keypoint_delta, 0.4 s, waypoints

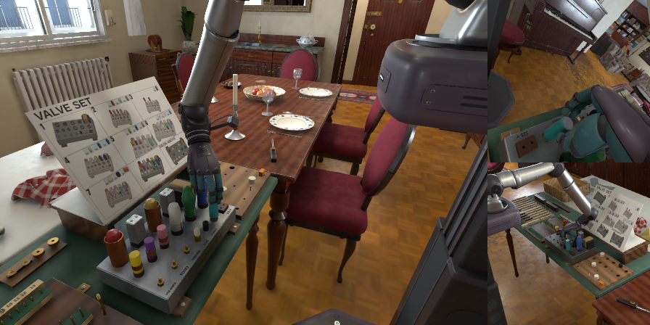R -71 418 572, 5 98 -17, 29 -18 -94, 28, tips 15 25 124, 24 69 126, 7 68 125, -10 40 66, -22 39 59. Base. Camera 558, 1 49 87, 100 -2 0

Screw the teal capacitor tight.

R500500499502498492497502510t500504500i499494500m500495500r500500500l500500500 B500500500
